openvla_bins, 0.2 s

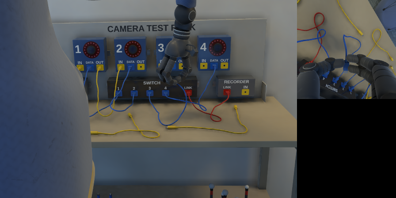R 95 -61 1332, -13 92 37, -78 13 -62, 6, tips 0 -16 159, 15 9 159, -15 15 159. Camera 1294, -3 -95 -30

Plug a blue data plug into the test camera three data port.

129 115 142 130 193 150 0 128 128 128 128 128 128 128 128 128
